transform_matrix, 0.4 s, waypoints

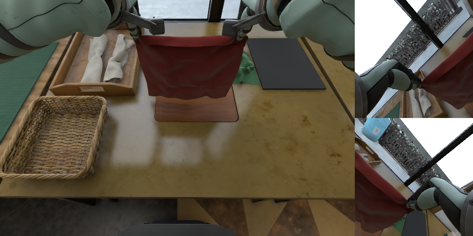R 563 -133 264, 32 0 -95, 95 0 32, 0, tips 11 30 106, 15 40 104, 5 40 106. L 565 90 264, 31 0 -95, -95 0 -31, 0, tips 13 -33 106, 19 -41 105, 5 -39 106. Base. Head 0 43. Camera 209 0 486, 52 0 -85, 0 -100 0
right matrix: 0.005 0.949 0.315 0.563 1.000 -0.005 -0.001 -0.133 0.001 0.315 -0.949 0.264; gripper: 0.000; thumb: 0.011 0.030 0.106; index: 0.015 0.040 0.104; middle: 0.005 0.040 0.106
left matrix: -0.003 -0.951 0.308 0.565 -1.000 0.003 0.000 0.090 -0.001 -0.308 -0.951 0.264; gripper: 0.000; thumb: 0.013 -0.033 0.106; index: 0.019 -0.041 0.105; middle: 0.005 -0.039 0.106
base: 0.000 0.000 0.000
head: 0.000 0.752

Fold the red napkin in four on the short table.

right matrix: 0.005 0.951 0.311 0.525 1.000 -0.005 -0.002 -0.134 0.000 0.311 -0.951 0.262; thumb: 0.014 0.048 0.099; index: 0.017 0.029 0.100; middle: 0.004 0.035 0.103
left matrix: -0.002 -0.953 0.304 0.526 -1.000 0.003 0.001 0.090 -0.001 -0.304 -0.953 0.262; thumb: 0.014 -0.051 0.099; index: 0.017 -0.032 0.101; middle: 0.003 -0.033 0.102
